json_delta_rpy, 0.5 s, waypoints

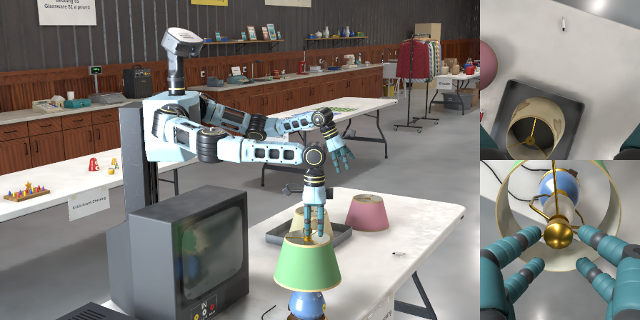R 562 -485 304, 0 0 -100, 0 100 0, 33, tips 18 -25 131, 19 24 131, -19 25 131, -19 -24 131. L 693 129 342, 45 -8 -89, -17 -99 0, 112, tips 19 94 113, 19 -94 113, -19 -94 113, -19 93 114. Base. Camera 554 -2039 857, -13 97 -22, 99 13 -2

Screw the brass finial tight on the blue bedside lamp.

{"right": {"position": {"x": -14.3, "y": 17.7, "z": 0.2}, "rotation": {"roll": 0.1, "pitch": 0.0, "yaw": 78.1}, "grip": 0.29, "index": {"index_x": 0.0, "index_y": 0.1, "index_z": -0.1}, "middle": {"middle_x": 0.0, "middle_y": 0.1, "middle_z": -0.1}, "ring": {"ring_x": 0.0, "ring_y": 0.0, "ring_z": -0.1}}, "left": {"position": {"x": 0.2, "y": -0.2, "z": 0.3}, "rotation": {"roll": 0.2, "pitch": -0.1, "yaw": -0.8}, "thumb": {"thumb_x": 0.0, "thumb_y": 0.4, "thumb_z": -0.6}, "index": {"index_x": 0.0, "index_y": -0.6, "index_z": -0.3}, "middle": {"middle_x": 0.0, "middle_y": -0.9, "middle_z": -0.7}, "ring": {"ring_x": 0.0, "ring_y": 1.3, "ring_z": -1.3}}, "base": {"forward": -0.1, "left": 0.2, "turn_left": 0.0}}
